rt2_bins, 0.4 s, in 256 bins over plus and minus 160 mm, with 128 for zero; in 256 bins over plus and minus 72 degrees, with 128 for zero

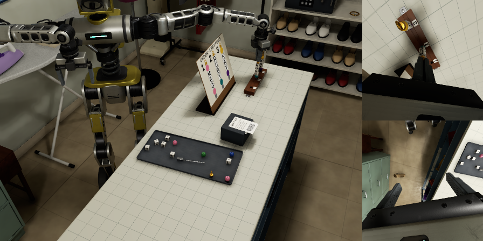R 357 -69 332, 0 0 -100, 0 100 0, 110. L -33 781 153, 0 0 -100, 95 30 0, 3. Base. Camera 1580 311 1113, -77 2 -64, 6 100 -4

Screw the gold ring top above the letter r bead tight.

0 128 128 128 128 128 128 0 128 128 128 128 128 47 255 128 128 128
